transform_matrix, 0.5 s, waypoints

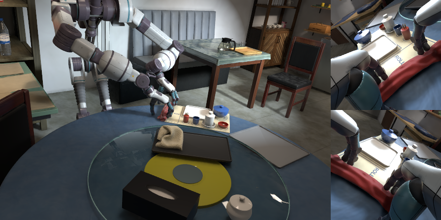R 717 201 25, -6 9 -99, 56 83 4, 70, tips 21 13 153, 30 103 155, 6 103 154. L 598 305 26, 6 -6 -100, -75 -66 -1, 71, tips 21 -12 153, 30 -103 155, 5 -104 155. Base. Camera 2048 -608 794, -76 48 -43, 49 86 9
right matrix: -0.826 0.559 -0.065 0.717 0.553 0.828 0.090 0.201 0.104 0.038 -0.994 0.025; gripper: 0.070; thumb: 0.021 0.013 0.153; index: 0.030 0.103 0.155; middle: 0.006 0.103 0.154
left matrix: 0.653 -0.755 0.061 0.598 -0.753 -0.656 -0.056 0.305 0.082 -0.009 -0.997 0.026; gripper: 0.071; thumb: 0.021 -0.012 0.153; index: 0.030 -0.103 0.155; middle: 0.005 -0.104 0.155
base: 0.000 0.000 0.000

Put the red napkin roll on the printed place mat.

right matrix: -0.827 0.558 -0.067 0.714 0.552 0.829 0.089 0.199 0.105 0.037 -0.994 0.024; middle: 0.006 0.104 0.154
left matrix: 0.654 -0.755 0.057 0.596 -0.752 -0.656 -0.062 0.301 0.084 -0.002 -0.996 0.025; gripper: 0.069; thumb: 0.021 -0.013 0.153; index: 0.030 -0.104 0.155; middle: 0.006 -0.101 0.154
